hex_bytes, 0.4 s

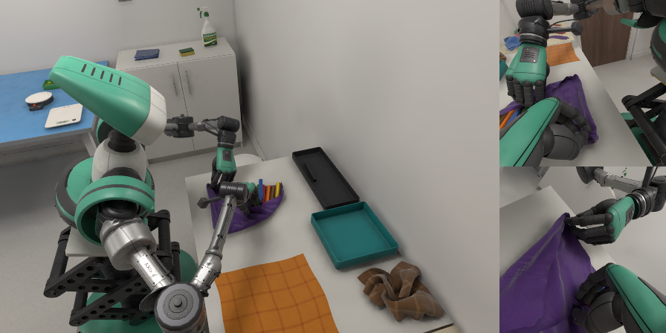R -53 780 747, 25 97 6, -11 -4 99, 14, tips 15 33 124, 21 61 125, 4 62 125, -13 61 122, -27 63 109. L -175 761 858, -45 88 -11, -32 -5 95, 0, tips 15 -51 120, 23 -59 126, 4 -51 123, -12 -51 121, -28 -52 109. Base. Camera 802, -3 63 78, 100 5 0

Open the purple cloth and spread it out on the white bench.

800800800800800800F5D8028337EE8007E57FF8007EF7F78007D27FA7FF7DE800800800800800800800FFF800800800800800800800800800800800800800800800800800800
